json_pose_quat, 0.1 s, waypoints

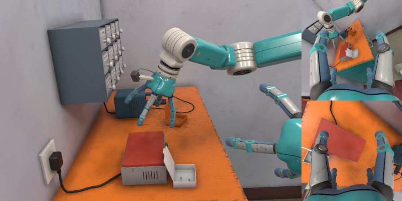R 618 -246 166, 42 -13 -90, -31 -95 -1, 126, tips 0 -73 123, 73 0 123, 0 73 123, -73 0 123. L 398 87 249, 15 -96 -22, -98 -18 12, 126, tips 0 73 123, 73 0 123, 0 -73 123, -73 0 123. Camera 575 519 465, 5 -94 -32, -100 -2 -7
{"right": {"position": [0.618, -0.246, 0.166], "rotation": [0.033, 0.961, -0.156, 0.226], "gripper": 0.126, "thumb": [0.000, -0.073, 0.123], "index": [0.073, 0.000, 0.123], "middle": [0.000, 0.073, 0.123], "ring": [-0.073, 0.000, 0.123]}, "left": {"position": [0.398, 0.087, 0.249], "rotation": [0.437, 0.623, -0.469, 0.448], "gripper": 0.126, "thumb": [0.000, 0.073, 0.123], "index": [0.073, 0.000, 0.123], "middle": [0.000, -0.073, 0.123], "ring": [-0.073, 0.000, 0.123]}}

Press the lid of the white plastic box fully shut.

{"right": {"position": [0.632, -0.220, 0.167], "rotation": [0.033, 0.960, -0.164, 0.223], "thumb": [0.000, -0.072, 0.123], "index": [0.073, 0.000, 0.124], "middle": [0.000, 0.072, 0.123]}, "left": {"position": [0.398, 0.086, 0.250], "rotation": [0.437, 0.622, -0.470, 0.449]}}
